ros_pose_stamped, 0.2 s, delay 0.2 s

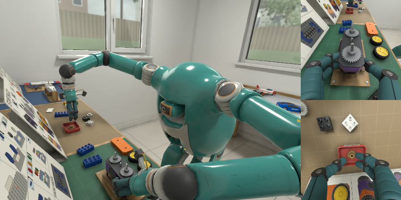R 488 -372 867, 0 6 -100, 3 100 6, 20, tips 0 -19 145, 12 18 147, -12 18 147. L 476 155 856, 0 -82 -58, -100 1 -1, 45, tips 0 32 145, 12 -31 146, -12 -30 146. Base. Camera 710 515 1255, -61 -73 -31, -78 63 6
right_pose: {position: {x: 0.4882, y: -0.3724, z: 0.8673}, orientation: {x: -0.013, y: -0.999, z: -0.029, w: 0.000}}
right_gripper: {position: 0.0202}
right_thumb: {thumb_x: 0.0000, thumb_y: -0.0191, thumb_z: 0.1454}
right_index: {index_x: 0.0115, index_y: 0.0183, index_z: 0.1468}
right_middle: {middle_x: -0.0115, middle_y: 0.0181, middle_z: 0.1467}
left_pose: {position: {x: 0.4756, y: 0.1550, z: 0.8559}, orientation: {x: 0.625, y: -0.632, z: 0.325, w: 0.324}}
left_gripper: {position: 0.0453}
left_thumb: {thumb_x: 0.0000, thumb_y: 0.0320, thumb_z: 0.1448}
left_index: {index_x: 0.0115, index_y: -0.0305, index_z: 0.1462}
left_middle: {middle_x: -0.0115, middle_y: -0.0303, middle_z: 0.1460}
base: {forward: 0.0000, left: 0.0000, turn_left: 0.000}

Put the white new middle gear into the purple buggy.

right_pose: {position: {x: 0.4298, y: -0.4251, z: 0.8884}, orientation: {x: -0.013, y: -0.999, z: -0.029, w: 0.002}}
right_gripper: {position: 0.0207}
right_thumb: {thumb_x: 0.0000, thumb_y: -0.0197, thumb_z: 0.1453}
right_index: {index_x: 0.0115, index_y: 0.0187, index_z: 0.1469}
right_middle: {middle_x: -0.0115, middle_y: 0.0181, middle_z: 0.1470}
left_pose: {position: {x: 0.4756, y: 0.1556, z: 0.8513}, orientation: {x: 0.627, y: -0.631, z: 0.323, w: 0.323}}
left_gripper: {position: 0.0303}
left_thumb: {thumb_x: 0.0000, thumb_y: -0.0006, thumb_z: 0.1327}
left_index: {index_x: 0.0115, index_y: -0.0055, index_z: 0.1384}
left_middle: {middle_x: -0.0115, middle_y: -0.0055, middle_z: 0.1383}
base: {forward: 0.0000, left: -0.0001, turn_left: 0.000}
